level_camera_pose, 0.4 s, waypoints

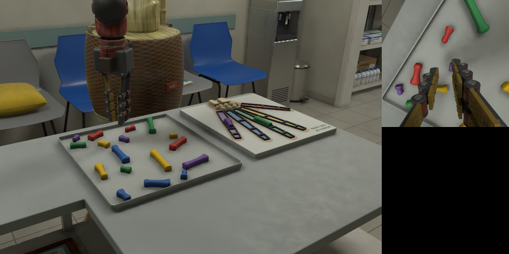R -188 393 965, 1 100 -1, 95 -1 -32, 22. Base. Camera 1289, 1 40 91, 100 -2 0
R453598491501600499595499468022 B500500500

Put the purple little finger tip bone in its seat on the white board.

R426605485500600499599500485022
